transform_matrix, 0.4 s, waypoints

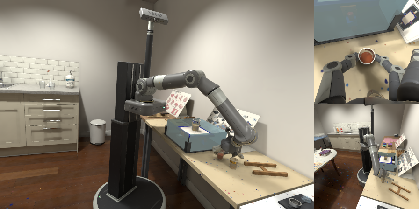R 626 65 45, -44 55 -71, 78 63 2, 37, tips 0 -32 176, 30 123 158, 0 29 178, -30 124 158. Base. Camera 797 -1028 516, -51 83 -20, 84 54 10
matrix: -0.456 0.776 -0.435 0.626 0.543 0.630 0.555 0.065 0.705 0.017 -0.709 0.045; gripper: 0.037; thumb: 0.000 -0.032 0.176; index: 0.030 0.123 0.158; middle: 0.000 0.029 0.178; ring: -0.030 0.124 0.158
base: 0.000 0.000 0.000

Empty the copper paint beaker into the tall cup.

matrix: -0.456 0.776 -0.435 0.626 0.543 0.630 0.555 0.066 0.705 0.017 -0.709 0.045; gripper: 0.020; thumb: 0.000 -0.016 0.172; index: 0.030 0.110 0.168; middle: 0.000 0.005 0.171; ring: -0.030 0.110 0.168
